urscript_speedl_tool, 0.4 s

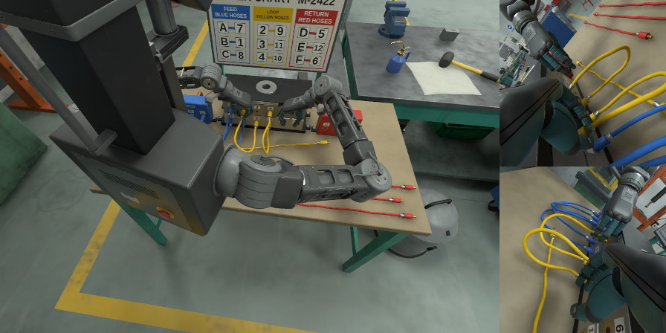R 163 716 729, 0 100 7, -96 -2 28, 28, tips 15 25 125, 24 68 125, 6 68 125, -10 41 66. L -32 718 782, 6 98 21, -98 2 17, 12, tips 15 -29 124, 24 -54 125, 6 -58 125, -10 -40 62. Base. Camera 1652, 0 82 58, 100 0 0

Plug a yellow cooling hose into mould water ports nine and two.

speedl(in_tool([0.000, 0.000, 0.000, 0.00, 0.00, 0.00]), a=5) # right
rq_move(181) # right
set_thumb([0.000, 0.000, 0.000]) # right
set_index([0.000, 0.000, 0.000]) # right
set_middle([0.000, 0.000, 0.000]) # right
set_ring([0.000, 0.000, 0.000]) # right
speedl(in_tool([-0.014, 0.006, -0.002, 0.00, -0.07, 0.00]), a=5) # left
rq_move(255) # left
set_thumb([0.007, -0.067, -0.032]) # left
set_index([-0.009, 0.032, -0.016]) # left
set_middle([-0.001, 0.031, -0.017]) # left
set_ring([0.000, -0.001, -0.008]) # left
set_base([0.000, 0.000, 0.000])
